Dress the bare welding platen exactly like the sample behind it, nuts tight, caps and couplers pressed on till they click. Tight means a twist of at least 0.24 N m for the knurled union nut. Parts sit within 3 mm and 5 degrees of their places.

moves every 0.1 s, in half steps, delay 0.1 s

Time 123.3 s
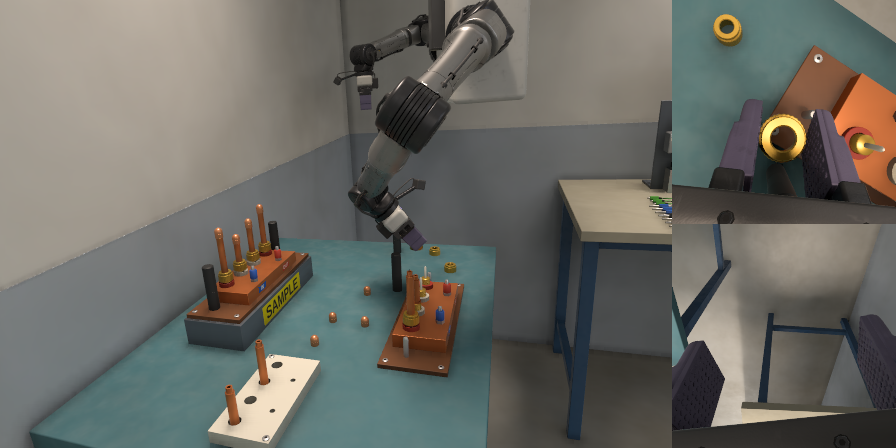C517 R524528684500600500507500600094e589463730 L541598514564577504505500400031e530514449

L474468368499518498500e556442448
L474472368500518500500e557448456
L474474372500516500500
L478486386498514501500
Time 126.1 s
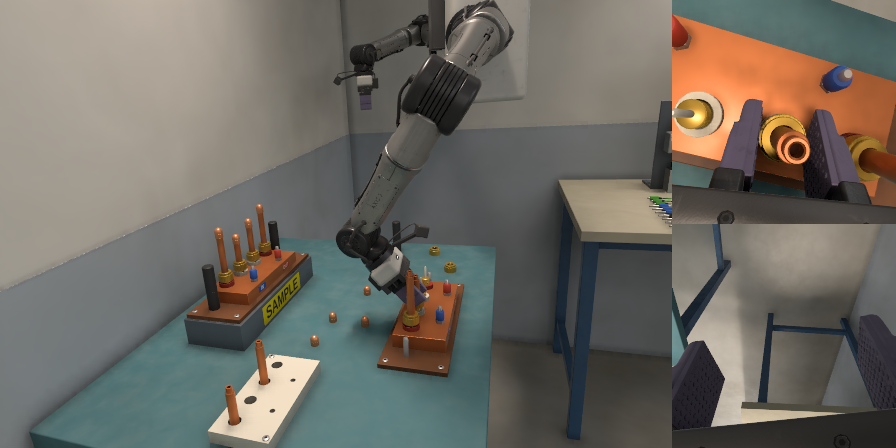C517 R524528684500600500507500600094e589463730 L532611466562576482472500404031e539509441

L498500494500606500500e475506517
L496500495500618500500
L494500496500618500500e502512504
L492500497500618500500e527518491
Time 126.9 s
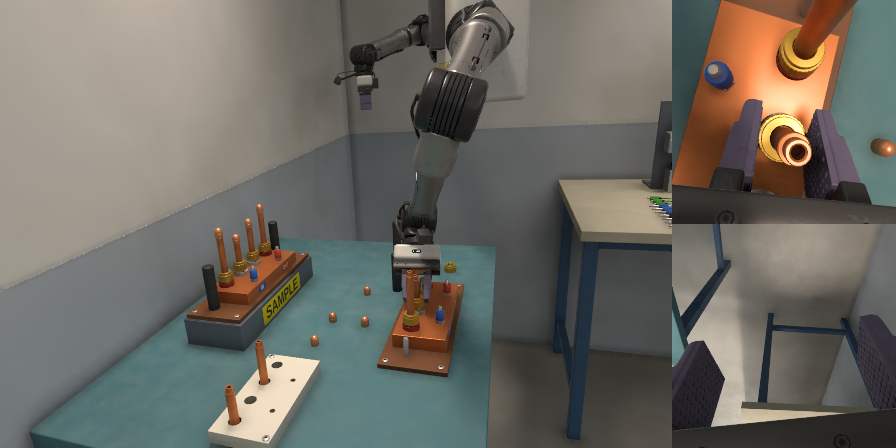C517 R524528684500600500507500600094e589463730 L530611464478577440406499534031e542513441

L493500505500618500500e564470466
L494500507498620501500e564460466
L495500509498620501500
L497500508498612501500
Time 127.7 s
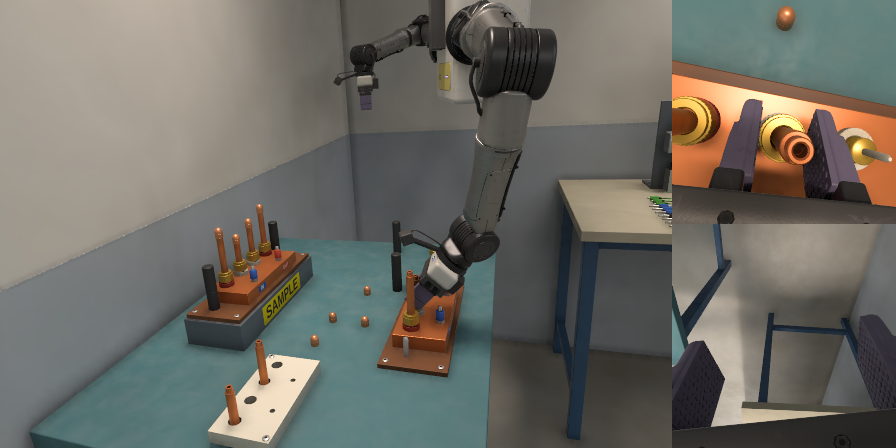C517 R524528684500600500507500600094e589463730 L529611467438576520529499596031e563499431

L499500503498520501500
hold
L499500503498500501500
hold
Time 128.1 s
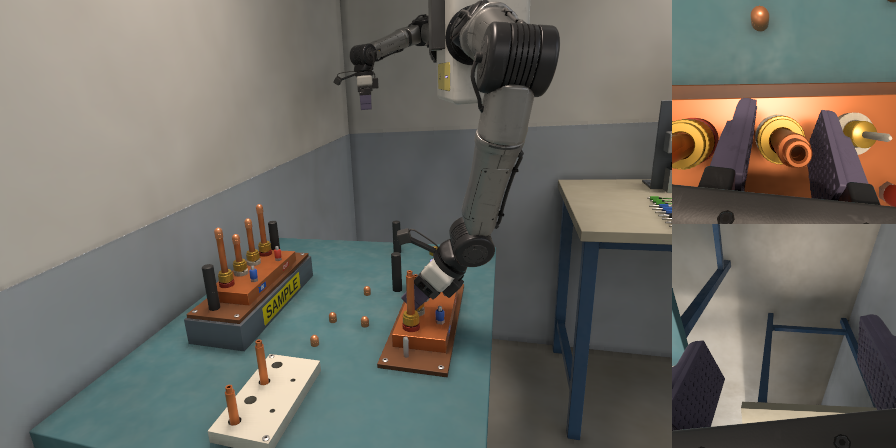C517 R524528684500600500507500600094e589463730 L529611467444576532549500587041e564498430

hold
hold
L500500500500496500500
L499498498500476500500
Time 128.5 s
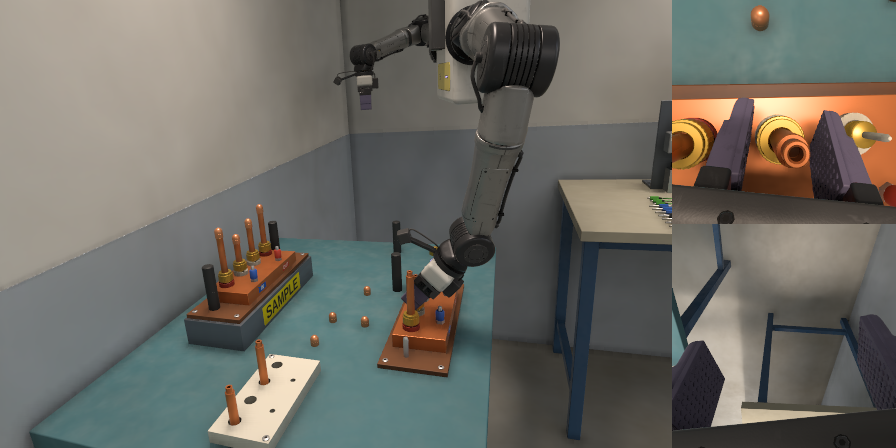C517 R524528684500600500507500600094e589463730 L529611467444576532549500587041e564498430

L498498496500450500500
L498500496500424500500
L499502494500408500500
L499502492500396500500
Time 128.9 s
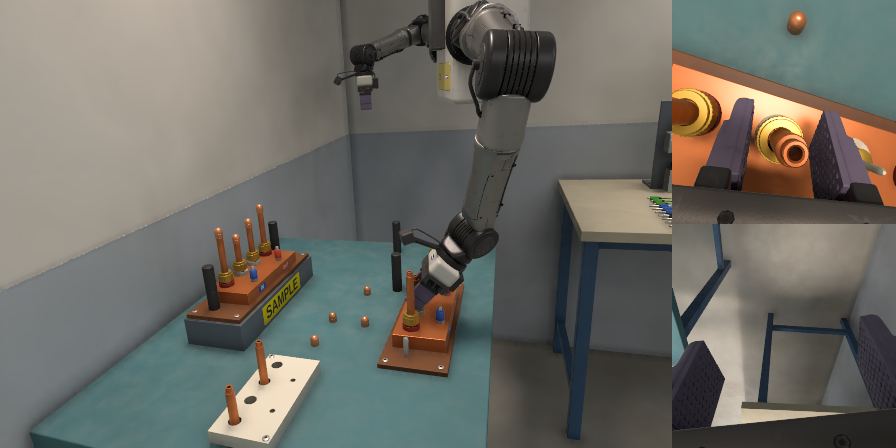C517 R524528684500600500507500600094e589463730 L528611467435576507510499600041e563500431

L501502491499388498500
L503500492499382498500
L504500494500380500500
L507500495500380500500
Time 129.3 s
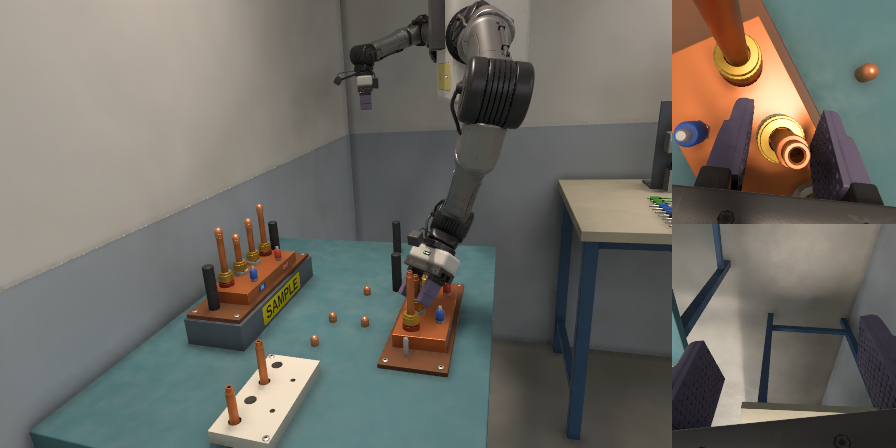C517 R524528684500600500507500600094e589463730 L529611465452577458434500575041e558509434

L507500497500380500500
L506500498498380501500e464528524
L504500498497380499500
L503498501500380500500
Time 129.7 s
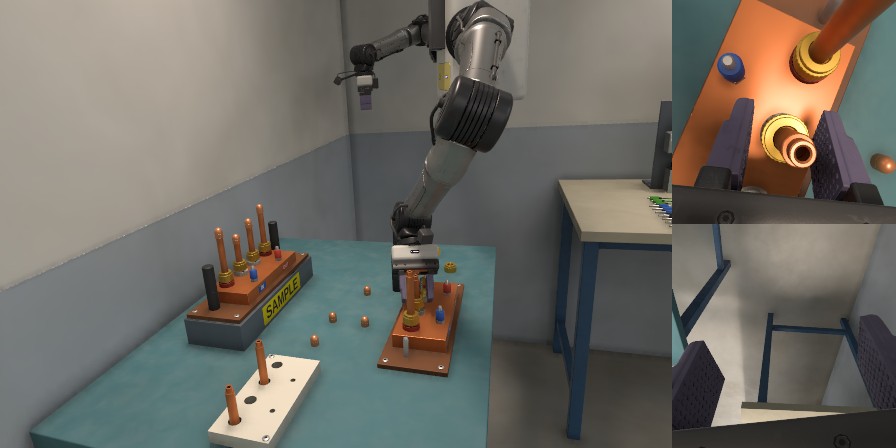C517 R524528684500600500507500600094e589463730 L531611464501577436400500499041e551517439

L505498502500380500500
L506500504500380500500
L505500507500380500480
L502500506500394500500e506488493
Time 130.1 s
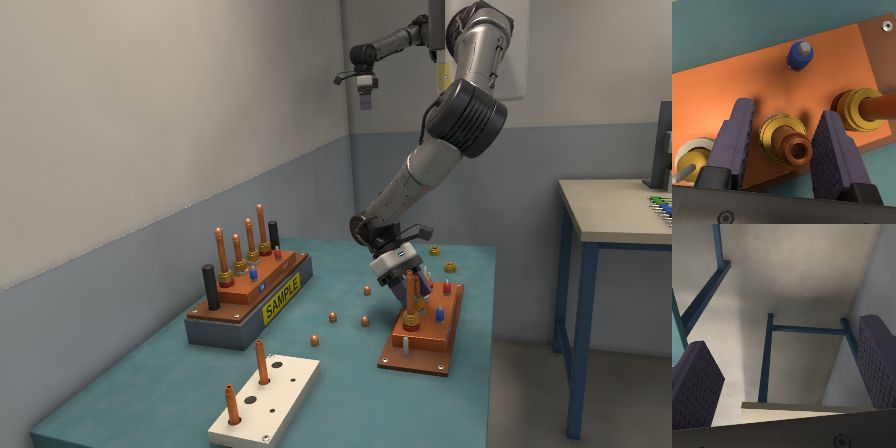C517 R524528684500600500507500600094e589463730 L532611465550577459437500422041e549519441

L502500504500418500500
L499500503502466499500
L500500500502518499500
L500500496500566500500
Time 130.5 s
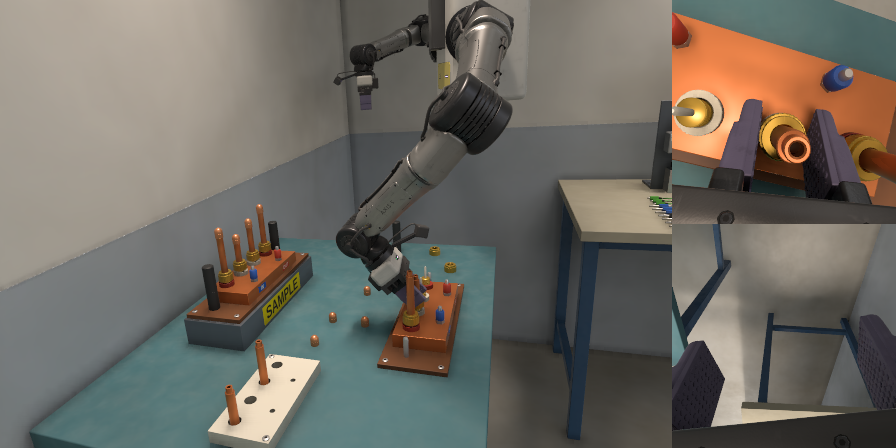C517 R524528684500600500507500600094e589463730 L532611466563576485476500403031e550517440

L498500494500600500500
L495500493500616500500
L495500493500620500500
L494500496500620500500e503496497
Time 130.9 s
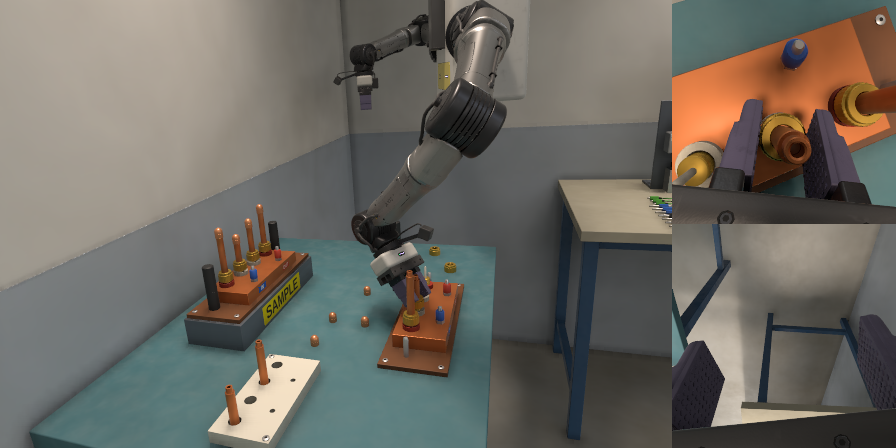C517 R524528684500600500507500600094e589463730 L531611465537577447418499442031e548519441

L492500497500620500500
L491500499500620500500
L491500499499620498500
L492500501499620498500
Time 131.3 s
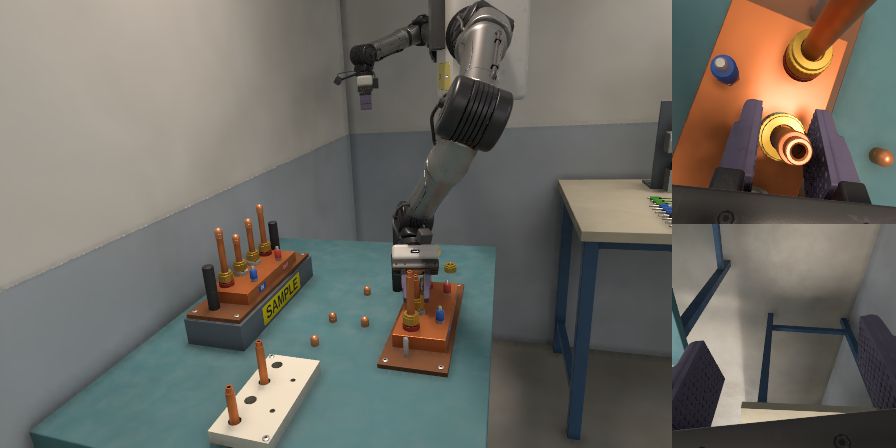C517 R524528684500600500507500600094e589463730 L530611464490577436401499515031e551517439

L491500504500620500500
L492500506498620501500e533454475
L492500508498620501500e529450477
L495500509498616501500e528450479
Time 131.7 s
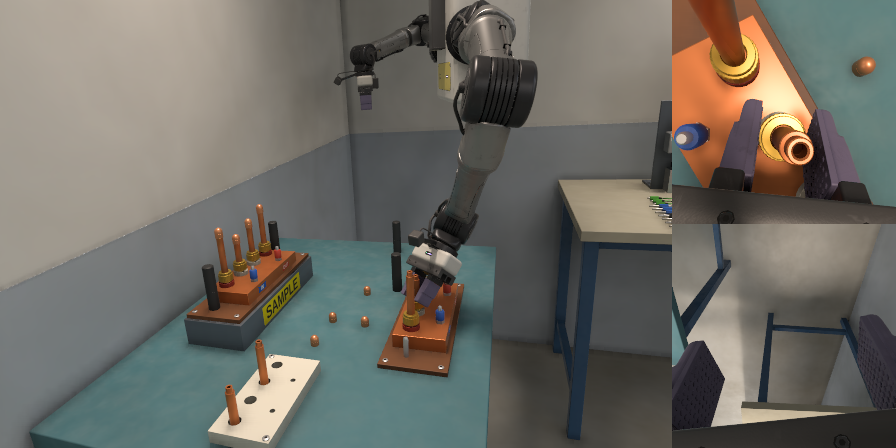C517 R525528684500600500507500600094e589462730 L529611465441576473457499590031e558509434

L495500509498608501500
L498500510498598501500
L499500507498582501500
L501500506496562502514
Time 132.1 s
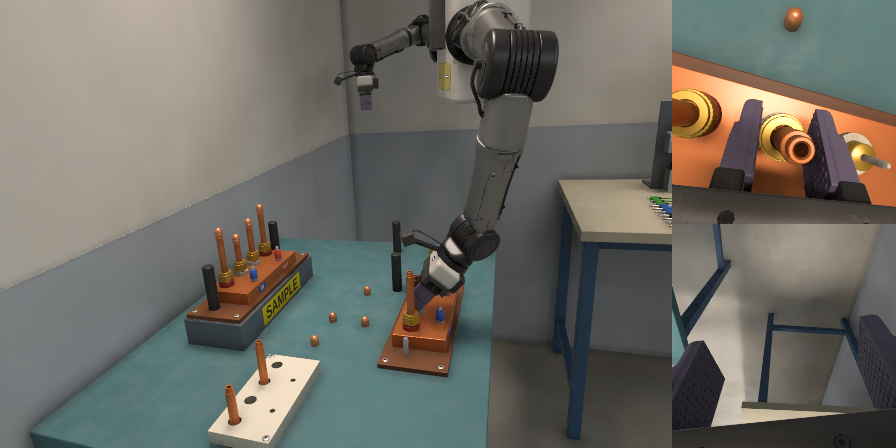C517 R524528684500600500507500600094e589463730 L529611466437576516522499597031e564500431

L500500504496534502510
hold
L499500503498502501500
hold
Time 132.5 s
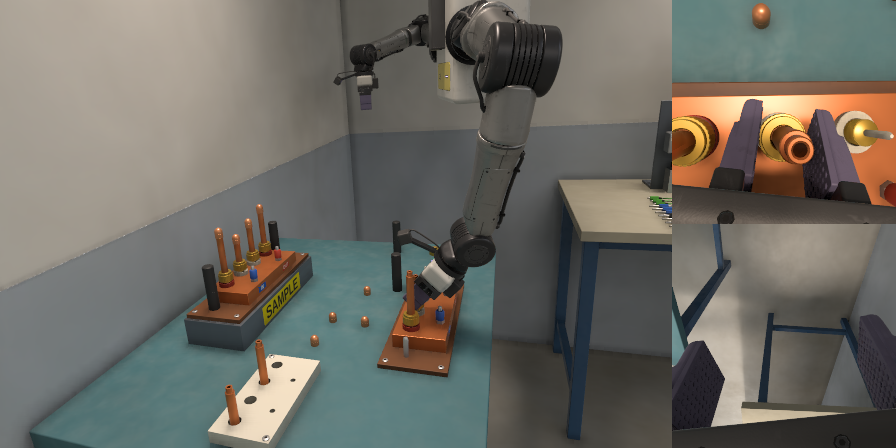C517 R524528684500600500507500600094e589463730 L529611467444576532549499587032e565498430

hold
hold
hold
L498500501500476500500
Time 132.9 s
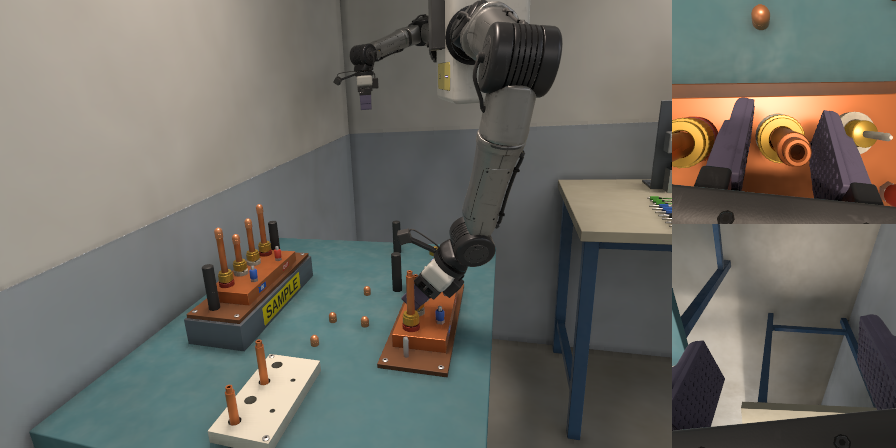C517 R524528684500600500507500600094e589463730 L529611467444576532549500587041e565498430

L497500499500448500500
L498500496500424500500
L499500494500408500500
L501502491500396500500e472542516
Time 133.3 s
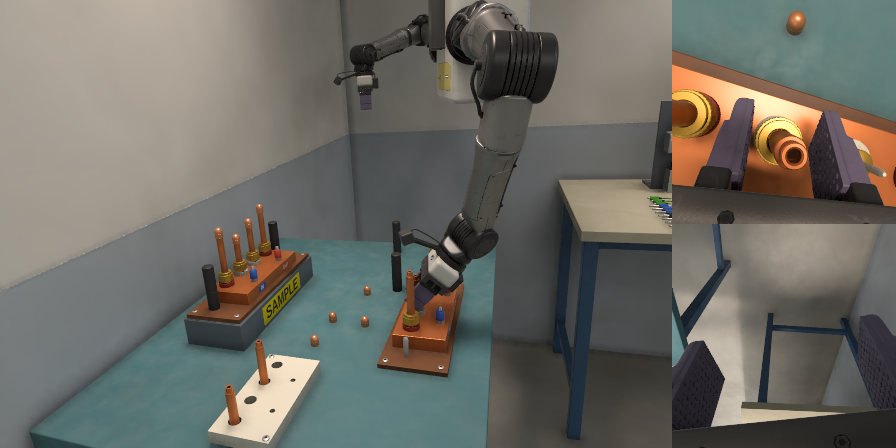C517 R524528684500600500507500600094e589463730 L528611467436576512519500598041e564500431

L501502493500388500500e464550522
L501500493499382498500
L506500493499380498500
L506500493500380500500
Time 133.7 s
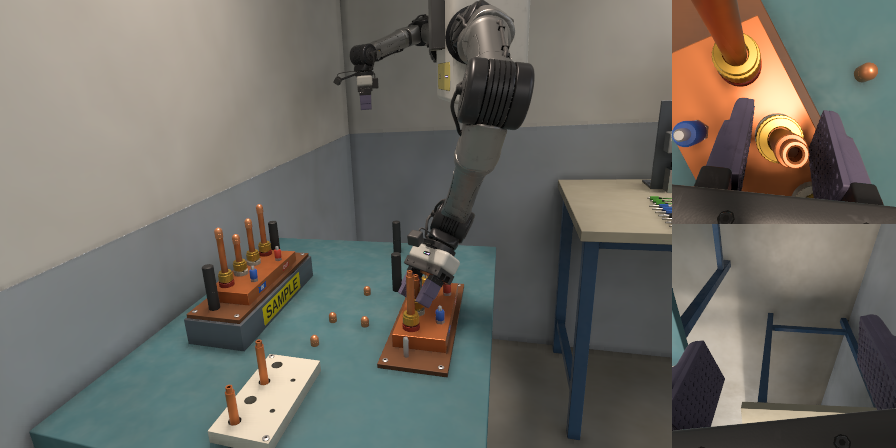C517 R524528684500600500507500600094e589463730 L529611465452577458434500575041e558509435

L507500495500380500500e462536527
L506500498500380500500e463526525
L504500498498380501500
L504500500500378500500
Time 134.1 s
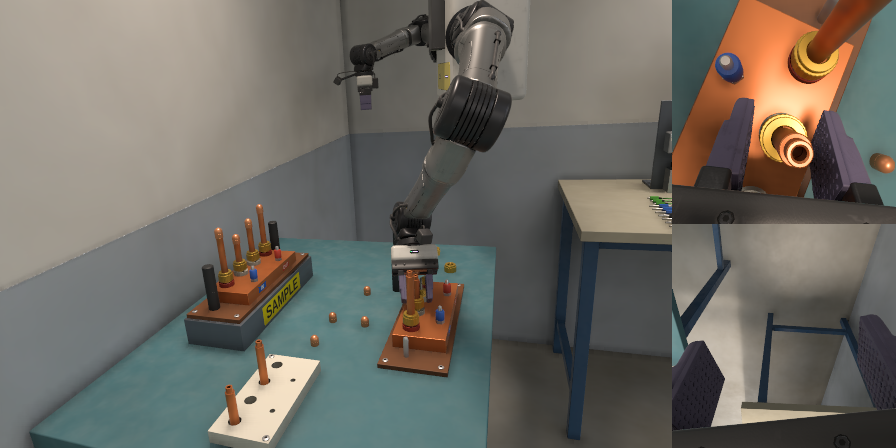C517 R524528684500600500507500600094e589463730 L531611464494577436400500510041e550517440

L505500502500378500500
L506498504500380500500
L505500507500382500480
L502500506500396500500
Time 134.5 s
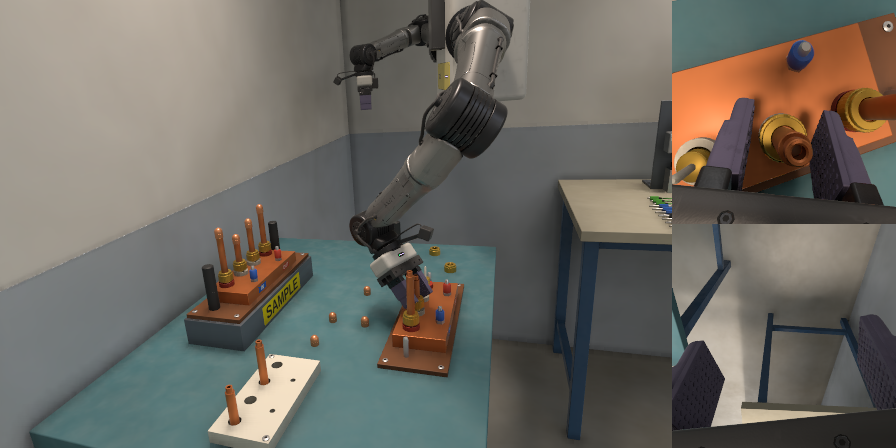C517 R524528684500600500507500600094e589463730 L532611465550577459437500422041e549519441

L502500504500418500500
L501500502502464499500e500490496
L499500498500518500500
L500500496500566500500
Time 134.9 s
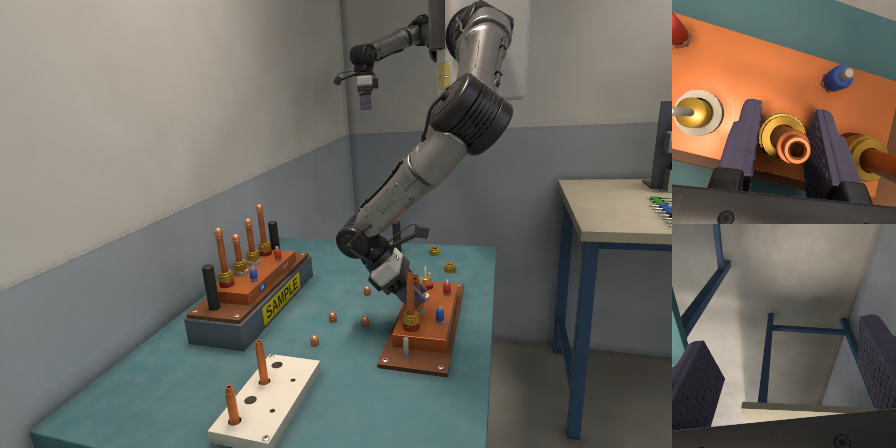C517 R524528684500600500507500600094e589462730 L532611466563577486478500402031e550517440

L498500494500600500500
L495500493500616500500
L495500493500620500500
L494500496500620500500
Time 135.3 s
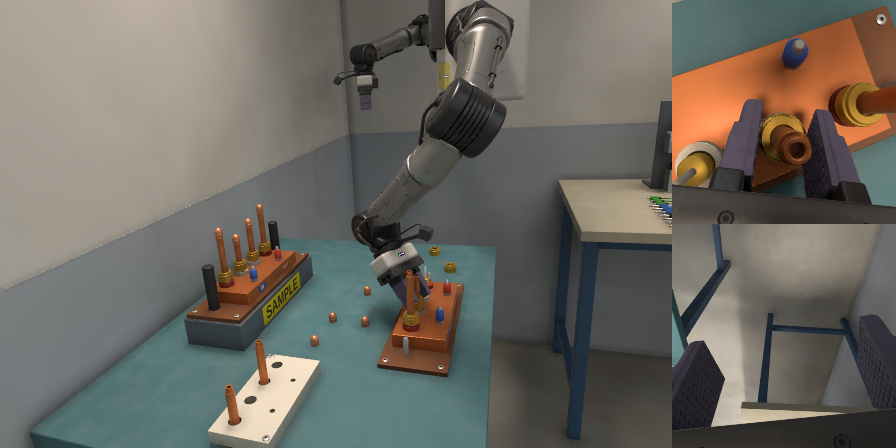C517 R524528684500600500507500600094e589463730 L531611465537577447418500442031e548519441

L492500497500620500500
L491500499500620500500e516484487
L491500499498620501500e520474481
L492500501498620501500e527468478
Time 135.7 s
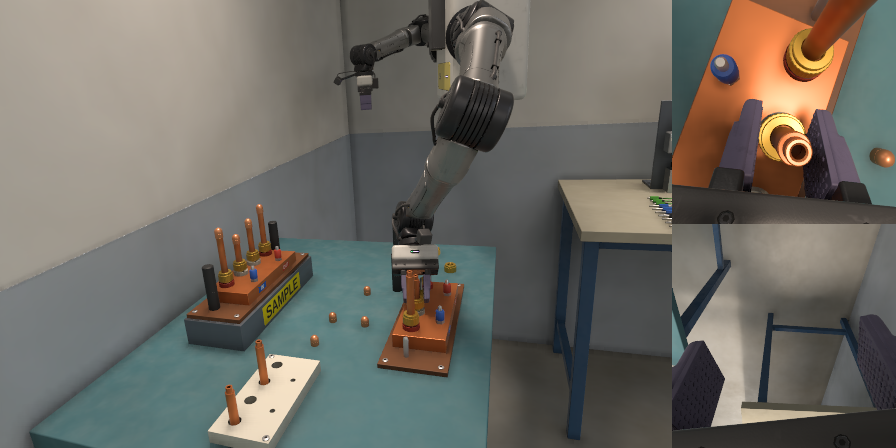C517 R524528684500600500507500600094e589463730 L530611464484577438403499525031e551517439

L491500504498620501500
L492500506500622500500
L492500508500622500500
L495500509498616501500
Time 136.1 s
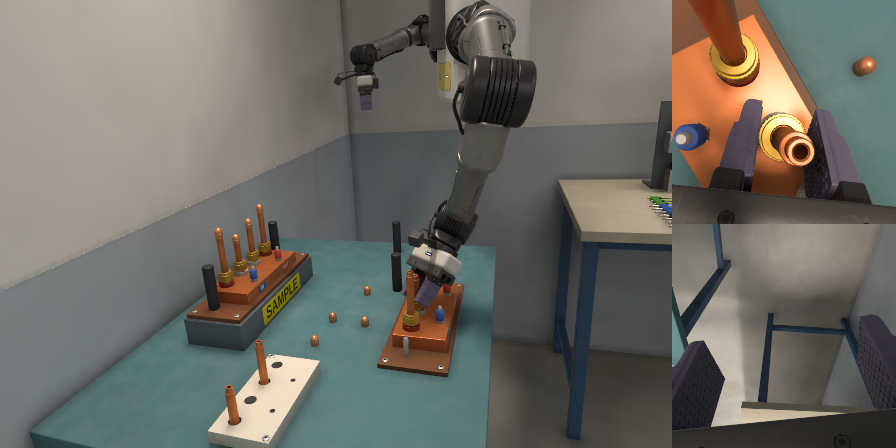C517 R525528684500600500507500600094e589463730 L529611465445576467447499585031e558509434

L495500509496608502500
L498500510496598502500
L499500507498582501500
L501500506498562501515
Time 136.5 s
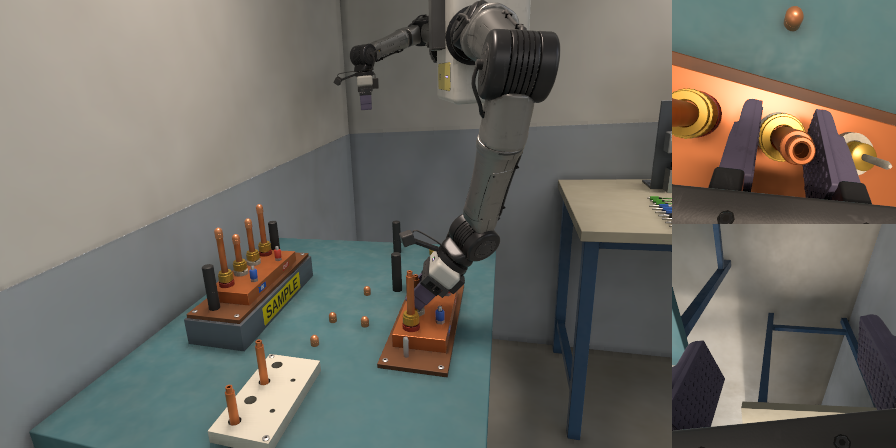C517 R524528684500600500507500600094e589463730 L529611467438576520530499595031e564500431

L500500504496534502510
hold
L498500501498502501500
hold
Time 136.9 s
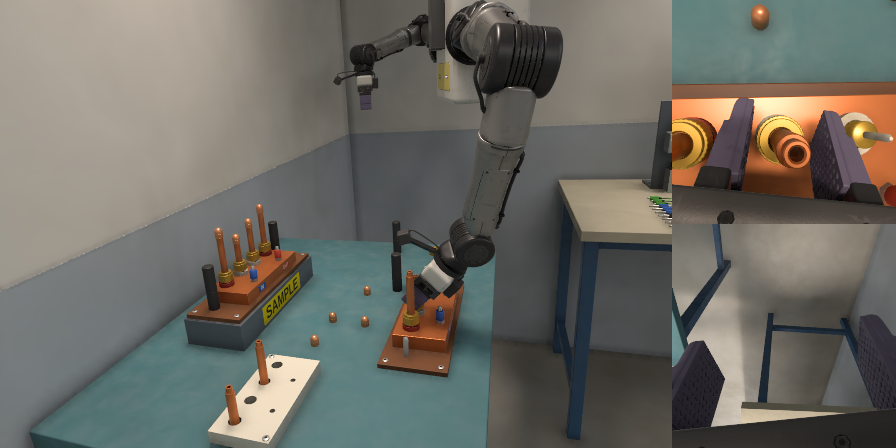C517 R524528684500600500507500600094e589463730 L529611467444576532549500587041e565498430

hold
hold
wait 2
L500500500500474500500
L499500498502448499500
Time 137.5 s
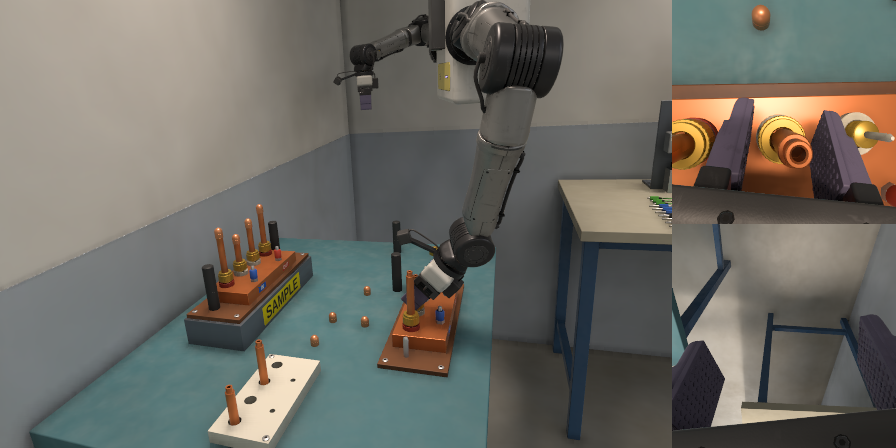C517 R524528684500600500507500600094e589463730 L529611467444576532549500587041e565498430

L499502498502424499500e483520507
L498500494500410500500
L499500492498396501500
L505502491499388498500
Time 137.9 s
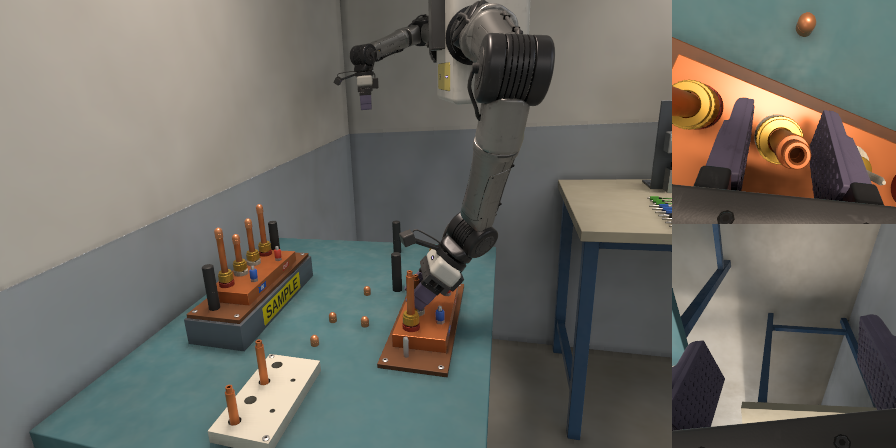C517 R524528684500600500507500600094e589463730 L528611466435576502501499600041e562502431

L504502494499382498500
L504500494500380500500
L505500496500380500500e458544529
L507500495500380500500
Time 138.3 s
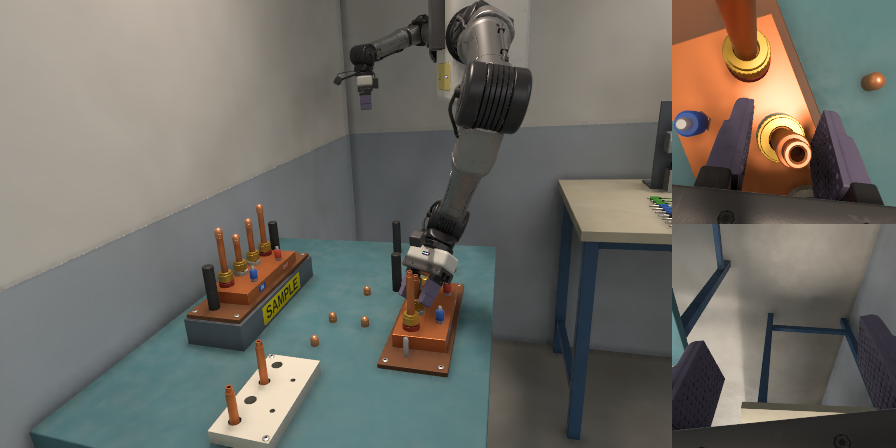C517 R524528684500600500507500600094e589463730 L529612465456577453427499568041e556512436

L504498498498380501500
L506500499499378498500
L507500501500380500500
L505500502500380500500e486504508
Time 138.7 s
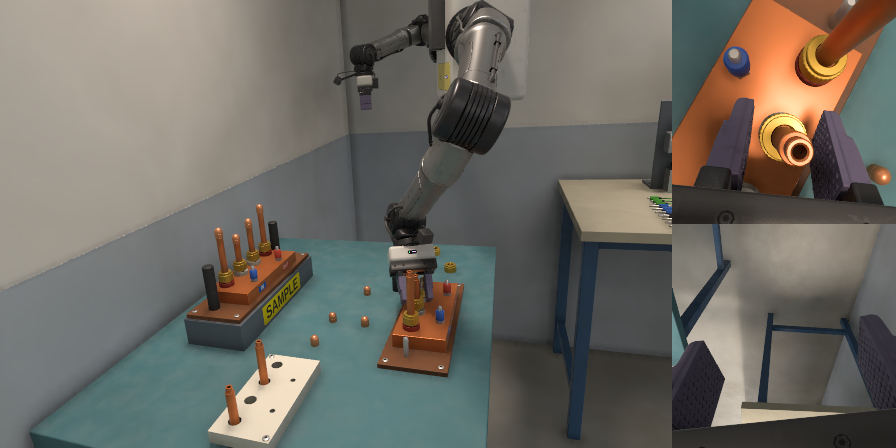C517 R524528684500600500507500600094e589463730 L531612464508577436401500488041e550518440

L505500502500380500500
L502500506500380500480
L504500505500394500500
L502498506500418500500
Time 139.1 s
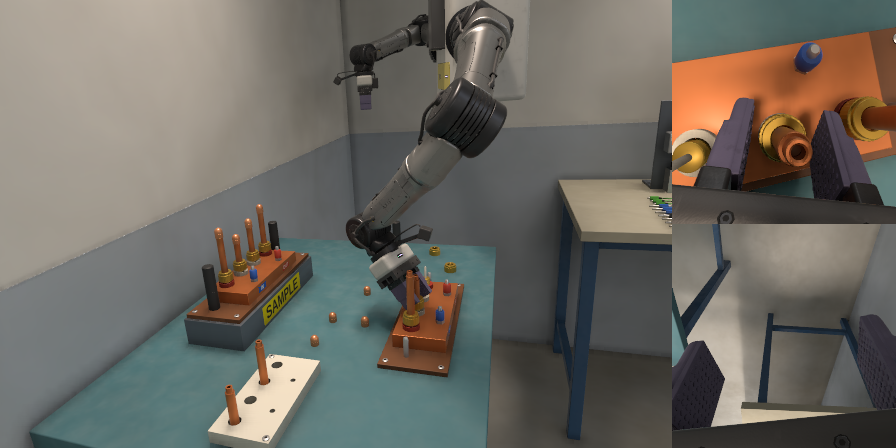C517 R524528684500600500507500600094e589462730 L532612465554577465446500416041e549518441

L499500503500464500500
L498500501502518499500
L498500496500568500500
L496500495500600500500
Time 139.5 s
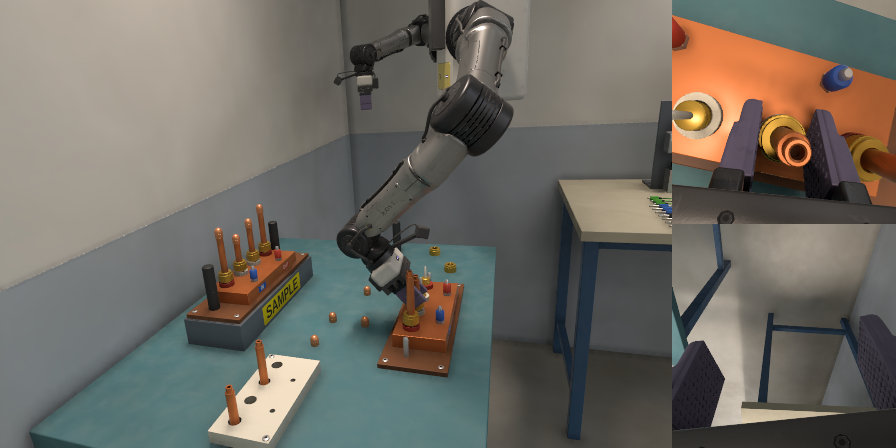C517 R524528684500600500507500600094e589463730 L532611465562576482472500404031e550518440

L495500493500616500500e488504507
L494500496500620500500e493500503
L492500497500620500500
L491500499500620500500
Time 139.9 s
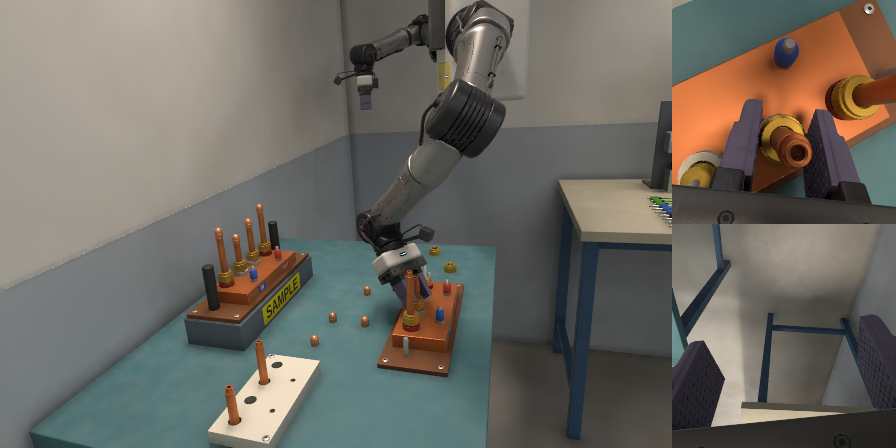C517 R524528684500600500507500600094e589463730 L531611464531576443413499451031e548519441

L491500499500620500500
L490500502500622500500
L491500504499622498500
L492500506500622500500e531460476
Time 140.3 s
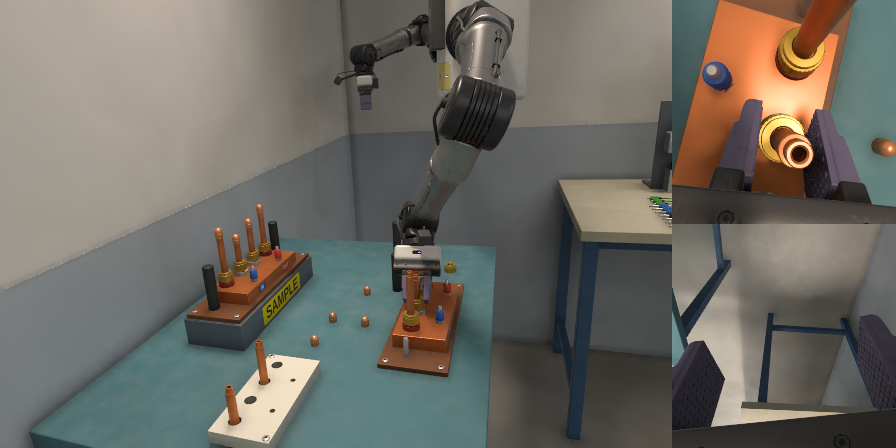C517 R524528684500600500507500600094e589463730 L530612464477576440406499535031e553516438

L492500508500620500500e531454476
L495500509498620501500e533450475
L495500509498616501500e532450478
L498500510498608501500e523456484
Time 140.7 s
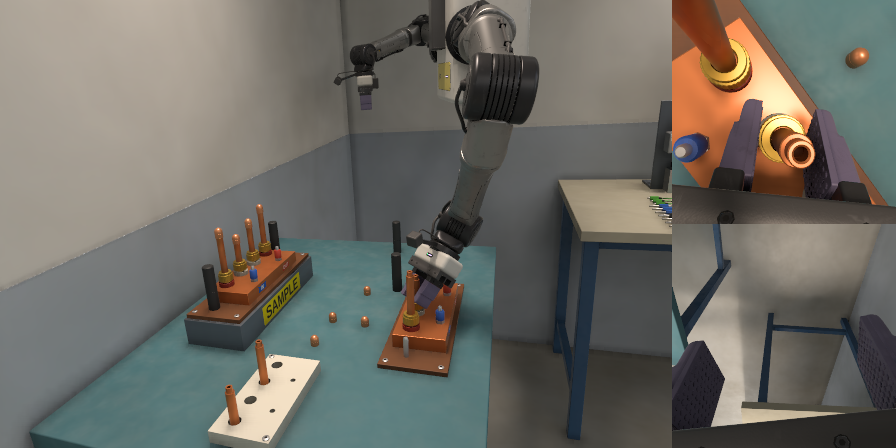C517 R524528684500600500507500600094e589463730 L529612465439576479466499594031e560506433

L499500509497598499500
L501500508497584499500
L501500506496564502514
L502500504496534502510
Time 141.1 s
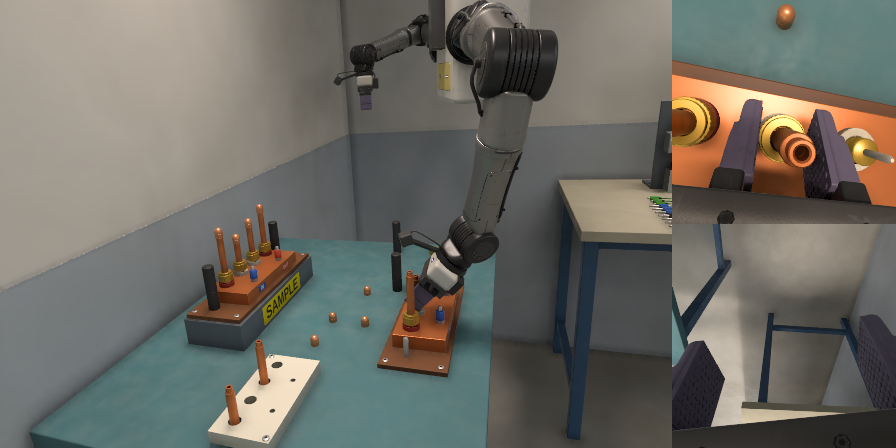C517 R524528684500600500507500600094e589463730 L529612467440576524536499593031e564499431

hold
hold
hold
hold
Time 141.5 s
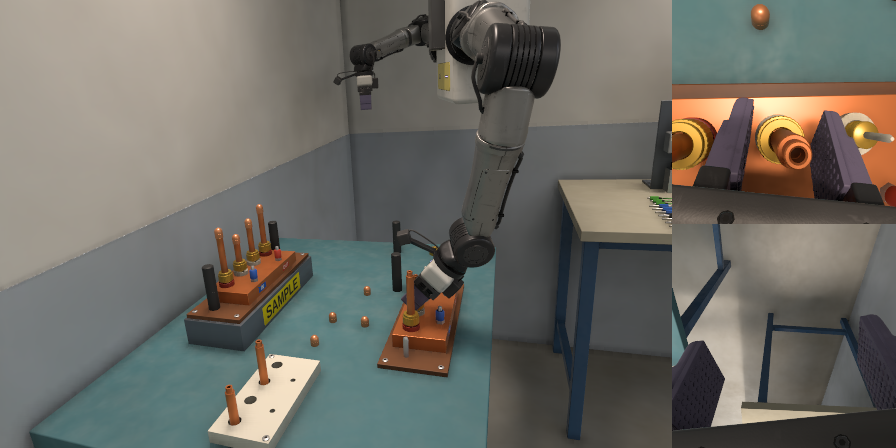C517 R524528684500600500507500600094e589462730 L529612467444576532549500587041e564498430

hold
hold
L497500499502476499500
L497500497502448499500
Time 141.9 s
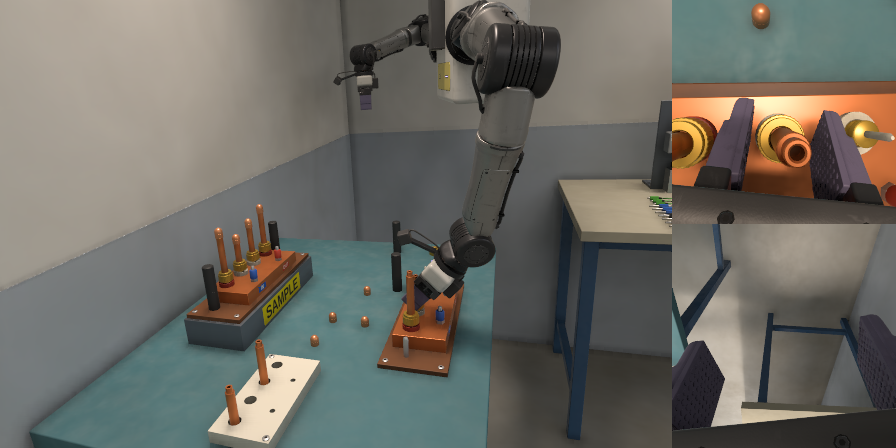C517 R524528684500600500507500600094e589462730 L529612467444576531549500587041e564498430

L498500496500424500500
L499500494498410501500
L499500494500396500500
L501502493500386500500e466550521
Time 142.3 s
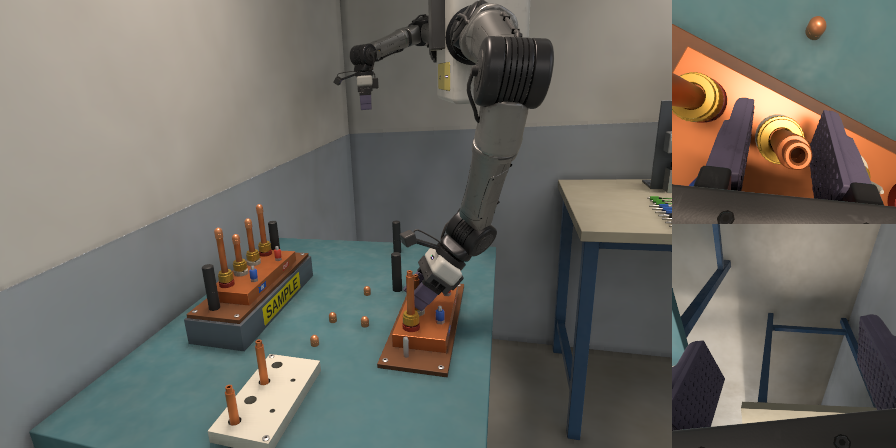C517 R524528684500600500507500600094e589463730 L528611466435576495492500600041e563502431

L503502492499382498500
L504500494499382498500
L506498493500380500500
L505500496498380501500e462536527
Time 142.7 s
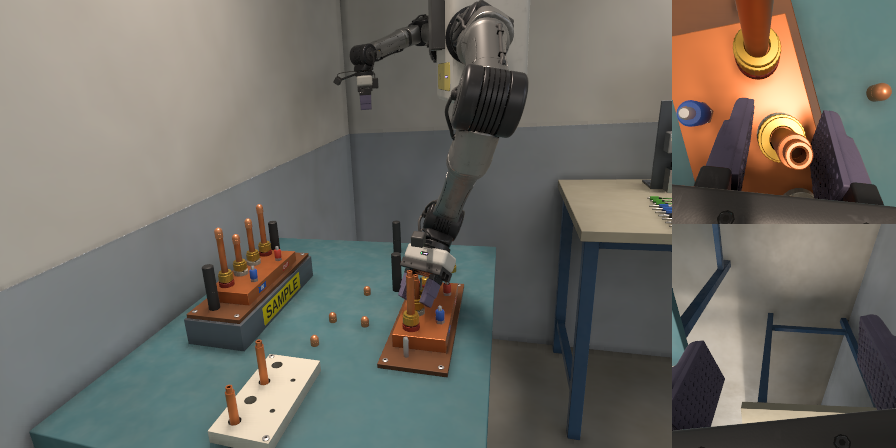C517 R524528684500600500507500600094e589463730 L529612465462577449420500560041e556512436

L506500498498380501500
L503498501500380500500
L506500499500378500500
L505500502500378500500
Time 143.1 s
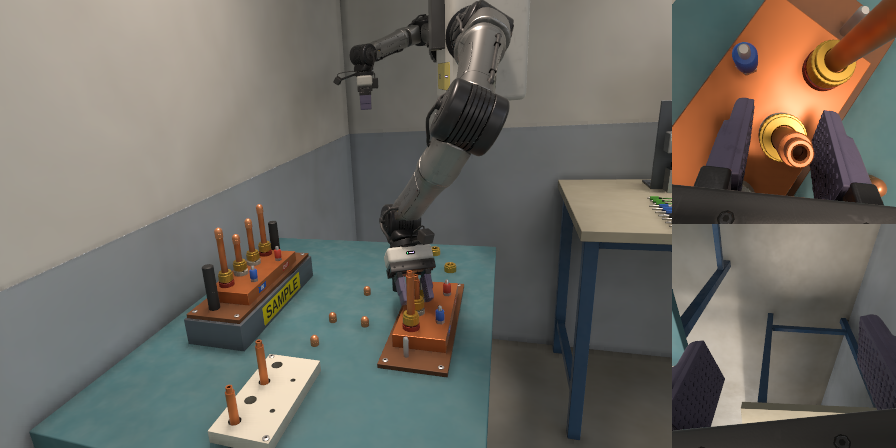C517 R524528684500600500507500600094e589462730 L531612464508577436401500488041e550518440

L504500505500380500500
L504498505500382500480e500492496
L504498505499396498500
L502498504502418499500
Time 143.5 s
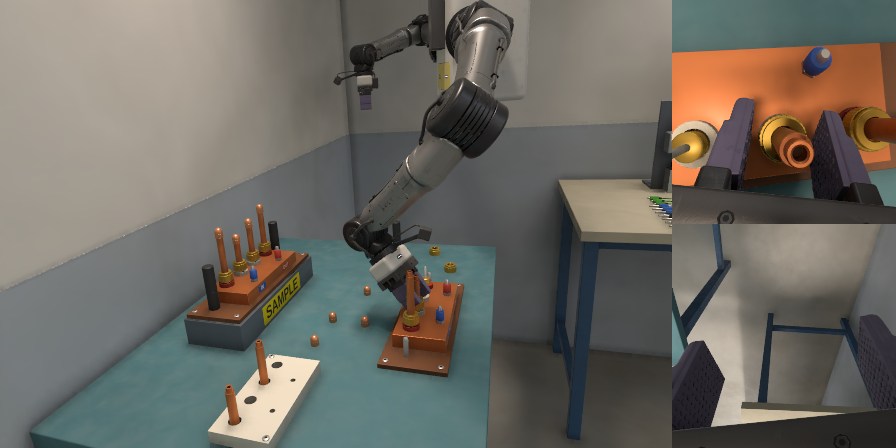C517 R524528684500600500507500600094e589463730 L532612465557577470454499411041e549519441

L502502504502464499500
L500502500500518500500
L498502496500568500500
L498502494500600500500
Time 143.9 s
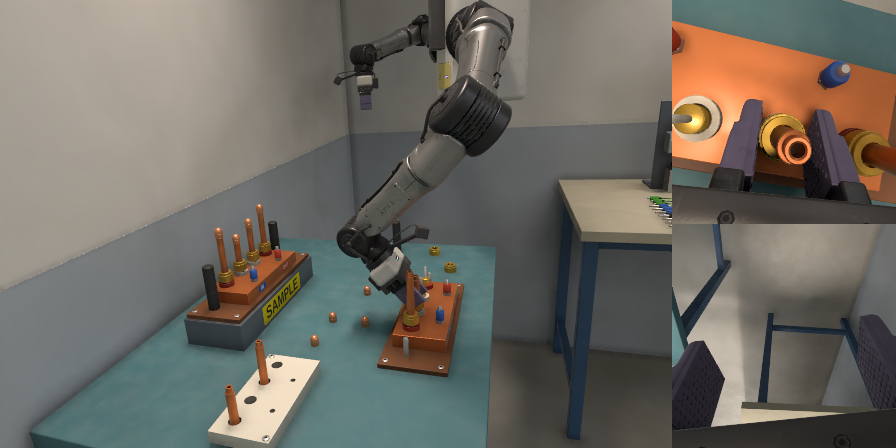C517 R524528684500600500507500600094e589463730 L532612465561576478466500406031e550518440

L495502493500616500500
L493502494500622500500e496500502
L494502496500622500500e501494497
L492502497500622500500
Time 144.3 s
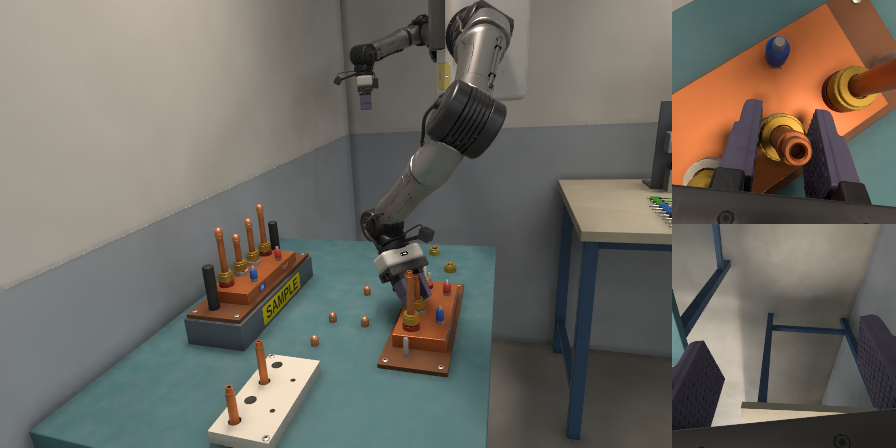C517 R524528684500600500507500600094e589463730 L531612464525576440408500461031e548519441

L491502499500620500500
L492502501500620500500
L490502502500622500500
L492502506500622500500
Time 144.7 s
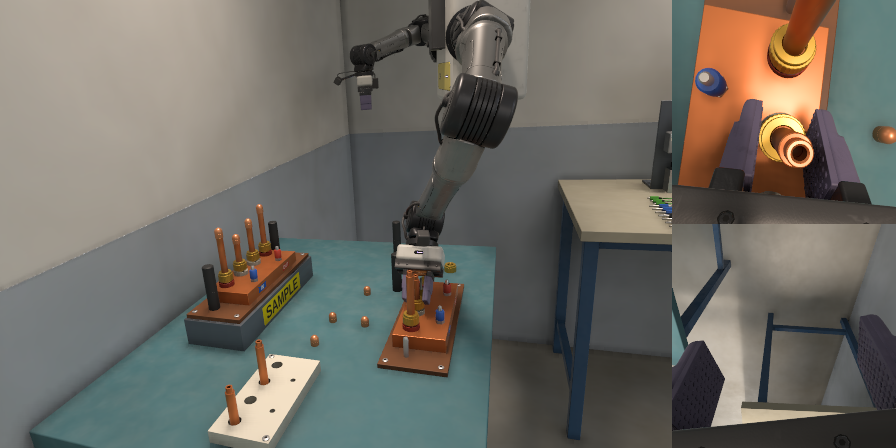C517 R524528684500600500507500600094e589462730 L530612464471576443411499545031e552516438

L492502508498622501500
L495502509498622501500
L496500510497616499500
L498500510497608499500
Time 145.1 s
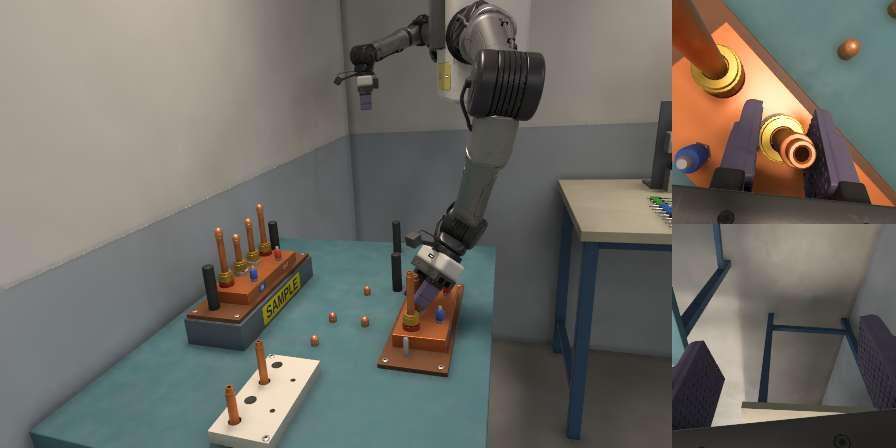C517 R524528684500600500507500600094e589462730 L529612466437576486477499597030e561507433

L499500509498598501500
L501500508498584501500
L501500506496564502514
L502500504496536502511
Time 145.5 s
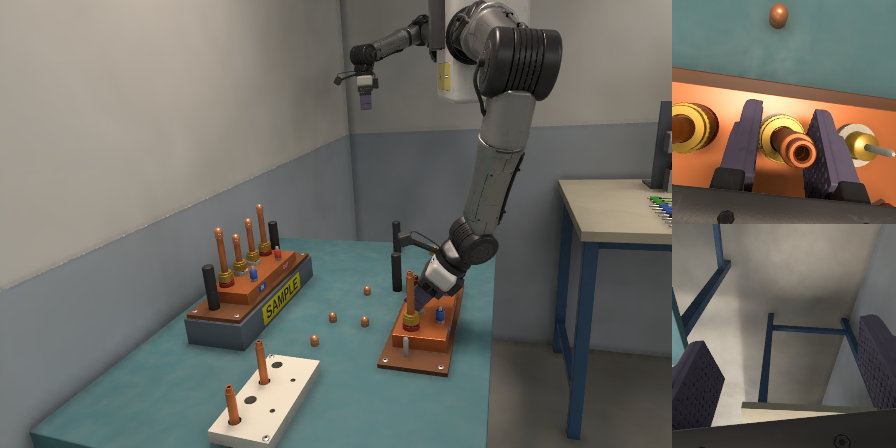C517 R524528684500600500507500600094e589462730 L529612467440576524535499594030e565499430

hold
hold
hold
hold
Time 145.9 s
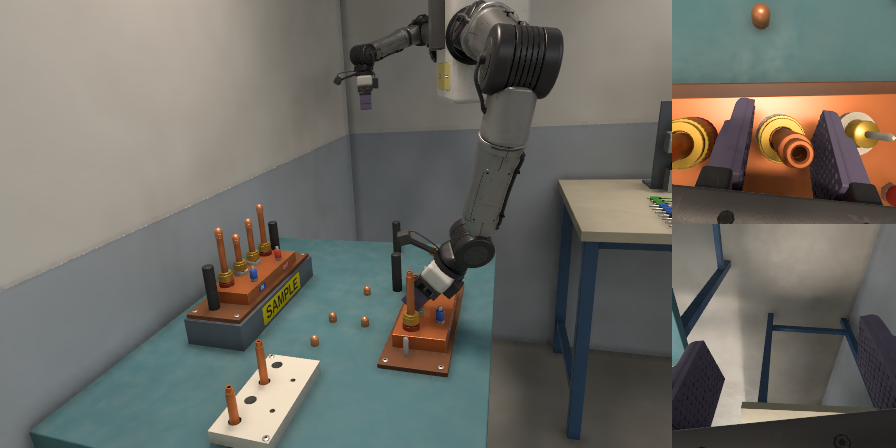C517 R524528684500600500507500600094e589462730 L529612467444576532549500587041e565498430

hold
hold
L498500501500476500500e490504502
L497500499502448499500
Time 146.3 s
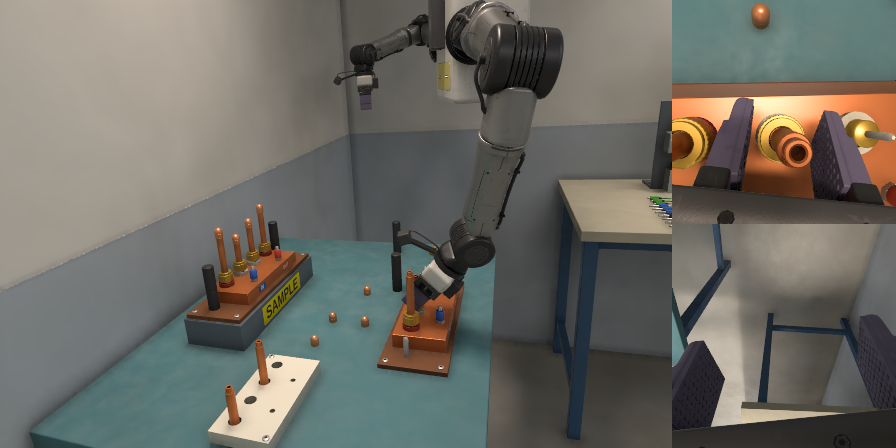C517 R524528684500600500507500600094e589462730 L529612467444576532549500587041e565498430

L497500497502424499500
L501500493500408500500
L501502491498396501500
L501502493499388498500
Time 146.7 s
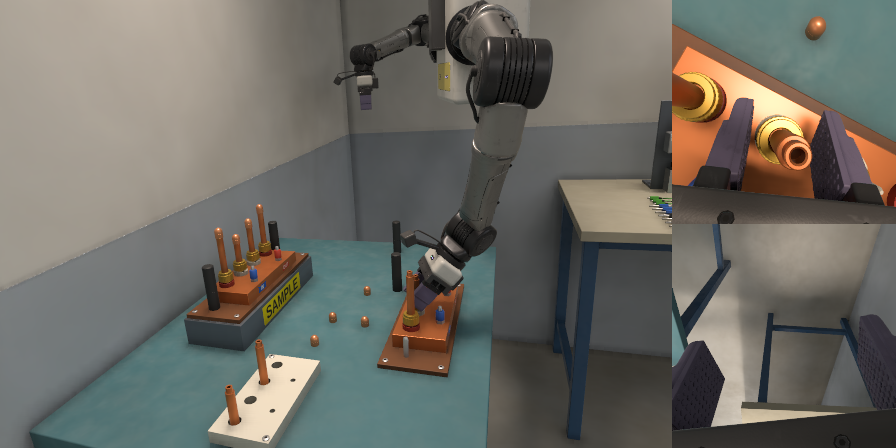C517 R524528684500600500507500600094e589463730 L528612466435576495492499600041e563502431

L504502494499382498500
L504500494500380500500e458548529
L507500495500380500500
L505500496500380500500
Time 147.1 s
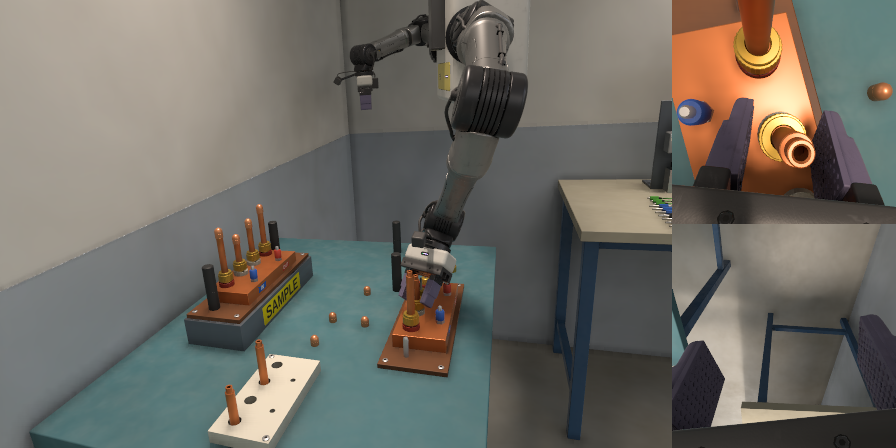C517 R524528684500600500507500600094e589463730 L530612465461577449420499560041e556512436

L507500497499380498500
L506500499500380500500
L503500501498380501500
L503500503498378501500e483504507
